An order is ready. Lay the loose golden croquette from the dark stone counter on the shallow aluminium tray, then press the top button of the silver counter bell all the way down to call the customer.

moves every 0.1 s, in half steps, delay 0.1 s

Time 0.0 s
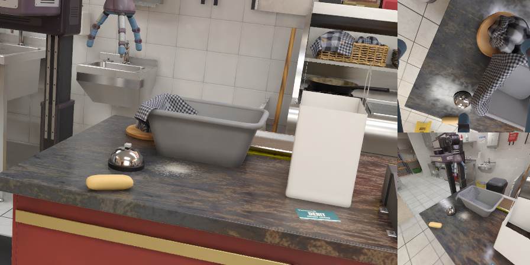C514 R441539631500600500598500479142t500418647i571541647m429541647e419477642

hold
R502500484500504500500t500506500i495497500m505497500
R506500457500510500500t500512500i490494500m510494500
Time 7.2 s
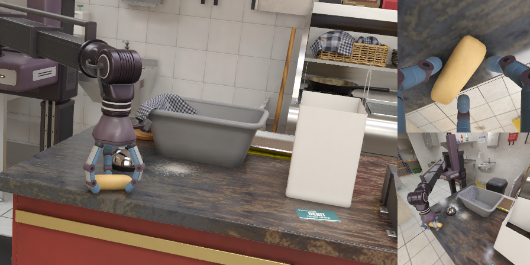C514 R460598516500600500533500406060t500462647i533519647m467519647e444537535

Rt500505500i495497500m505497500
Rt500505500i495497500m505497500
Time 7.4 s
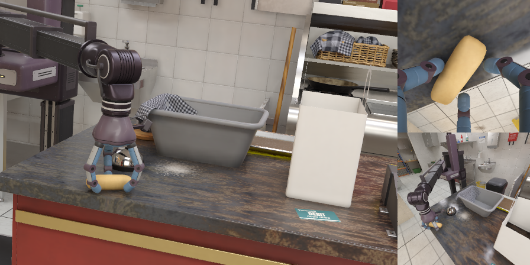C514 R460598516500600500533500406054t500465647i530518647m470517647e444537535

Rt500505500i495497500m505497500
Rt500499500i495497500m505497500
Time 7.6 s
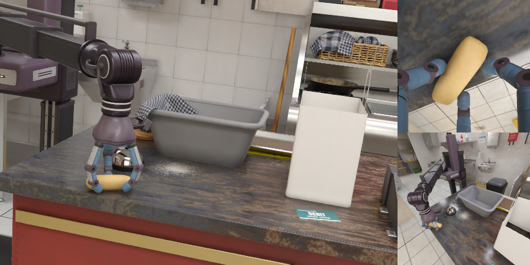C514 R460598516500600500533500406048t500468647i528516647m473516647e444537535

Rt500498500i495497500m505497500
Ri495497500m505497500
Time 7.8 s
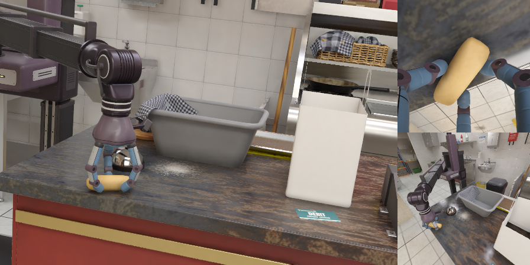C514 R460598516500600500533500406043t500468647i525514647m475514647e444537535

Ri495497500m505497500
Ri495497500m505497500
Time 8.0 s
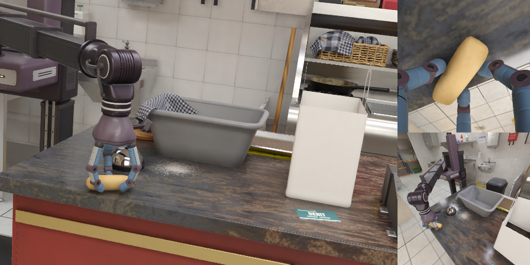C514 R460598516500600500533500406040t500467647i522513647m478513647e444537535

Ri495497500m505497500
Ri495497500m505497500
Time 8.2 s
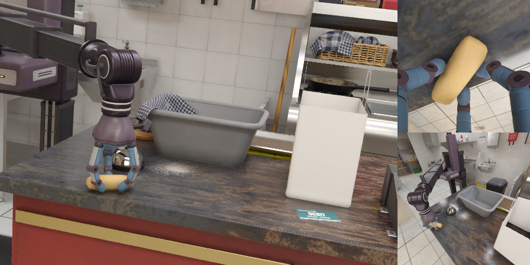C514 R460598516500600500533500406036t500466647i519511647m481511647e444537535

Ri495497500m506497500
Ri494497499m501500499
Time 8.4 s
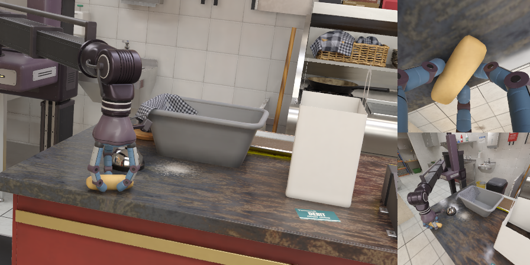C514 R460598516500600500533500406033t500466647i517510647m483510647e444537535

Ri498499499m502498499
Rt500505498i496497497m505496497
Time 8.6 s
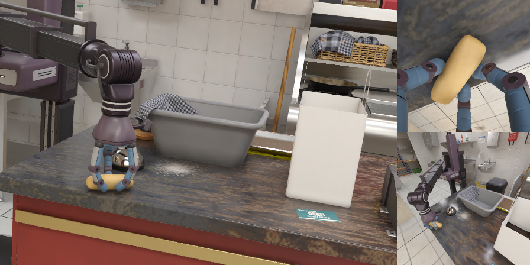C514 R460598516500600500533500406031t500465647i515509647m484510647e444537535

Rt500507498i493495496m508495496
Rt500507498
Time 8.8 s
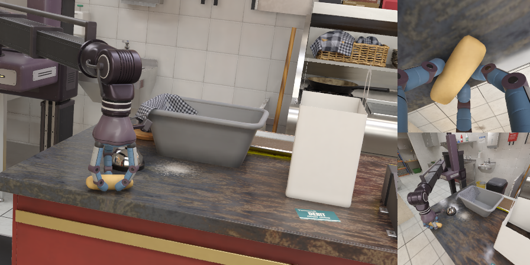C514 R460598516500600500533500406029t500466647i514509646m486509646e444537535

hold
Rt500507498i498497498m503496498
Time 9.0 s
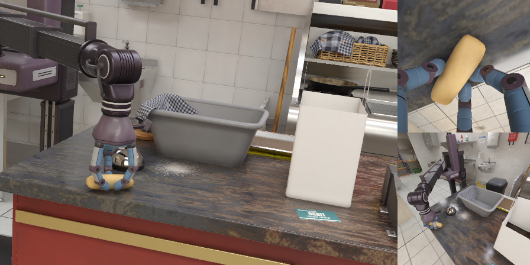C514 R460598516500600500533500406025t500467646i511508645m489508645e444537535

Ri498497499m502496499
Rm501496499
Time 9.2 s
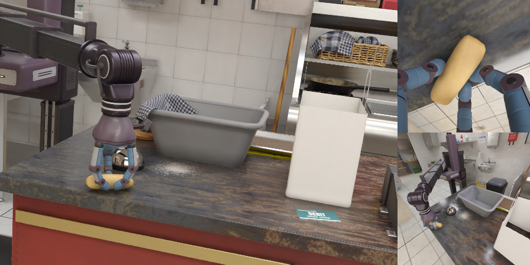C514 R460598516500600500533500406024t500467646i511508645m489508645e444537535

hold
hold
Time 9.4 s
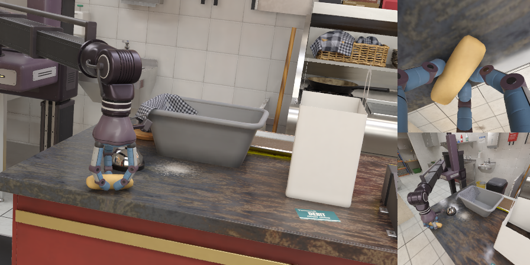C514 R460598516500600500533500406025t500467646i511508645m489508645e444537535

R497496501i499496499
R497488501e499488502
R498474499e499474502
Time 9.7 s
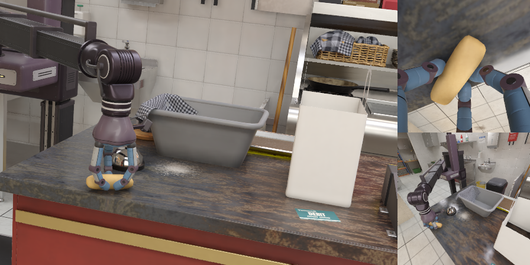C514 R460598516500600500533500406025t500467646i511508646m489508645e444537535

R500458500e499460502
R500444500e499448502
